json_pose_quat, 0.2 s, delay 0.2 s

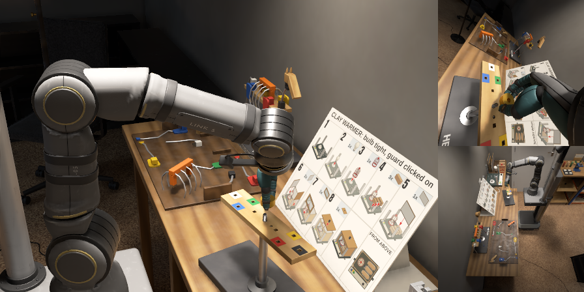R 406 36 235, 0 -1 -100, 50 87 0, 19, tips 14 23 105, 20 54 106, 6 55 105. Base. Camera 39 -729 761, 30 85 -44, 94 -33 0
{"arm": {"position": [0.406, 0.036, 0.235], "rotation": [0.003, 0.259, 0.966, -0.003], "gripper": 0.019, "thumb": [0.014, 0.023, 0.105], "index": [0.020, 0.054, 0.106], "middle": [0.006, 0.055, 0.105]}, "base": [0.000, 0.000, 0.000]}

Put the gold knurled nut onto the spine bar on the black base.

{"arm": {"position": [0.402, 0.031, 0.226], "rotation": [0.000, 0.259, 0.966, -0.004], "gripper": 0.004, "thumb": [0.016, 0.049, 0.094], "index": [0.018, 0.039, 0.101], "middle": [0.005, 0.043, 0.099]}}
